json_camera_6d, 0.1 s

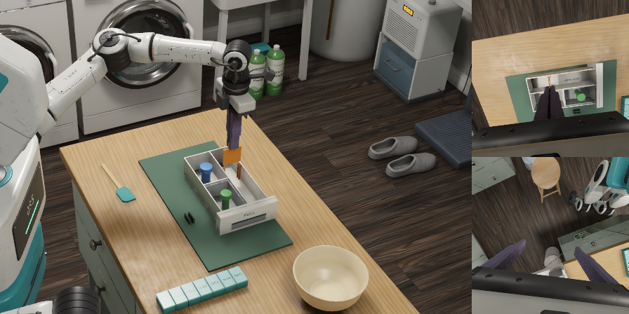R -225 414 1214, -5 78 62, 6 -62 78, 128. L -8 -36 2008, -5 78 62, 44 58 -69, 3. Base. Camera 1362, 5 -78 -62
{"right": {"position": [-0.225, 0.414, 1.214], "rotation": [-0.997, -0.071, 0.015, 0.056, -0.621, 0.782], "gripper": 0.128}, "left": {"position": [-0.008, -0.036, 2.008], "rotation": [0.895, -0.244, 0.373, 0.443, 0.576, -0.687], "gripper": 0.003}, "base": [0.000, 0.000, 0.000]}

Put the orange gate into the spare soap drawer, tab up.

{"right": {"position": [-0.225, 0.414, 1.214], "rotation": [-0.997, -0.071, 0.015, 0.056, -0.621, 0.782], "gripper": 0.128}, "left": {"position": [-0.008, -0.035, 2.009], "rotation": [0.895, -0.244, 0.374, 0.444, 0.576, -0.687], "gripper": 0.000}, "base": [0.000, 0.000, 0.000]}
